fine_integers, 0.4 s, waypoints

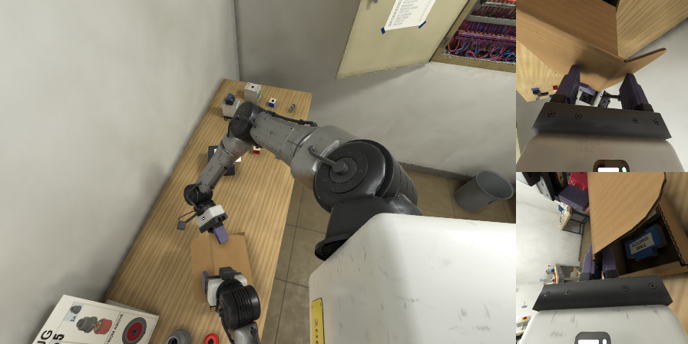R 306 -288 131, -56 78 -29, 63 17 -76, 7. L 290 -170 165, 46 -41 -78, 88 27 38, 65. Base. Head -85 57. Camera 166 -69 896, 5 -54 -84, -100 -9 0
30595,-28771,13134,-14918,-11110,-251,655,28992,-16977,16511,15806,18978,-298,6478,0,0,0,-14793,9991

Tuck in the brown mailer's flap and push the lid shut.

30494,-28761,13271,-14670,-11328,-477,0,28792,-16995,15311,15897,20158,-2289,4652,-28,-6,2,-14793,9991
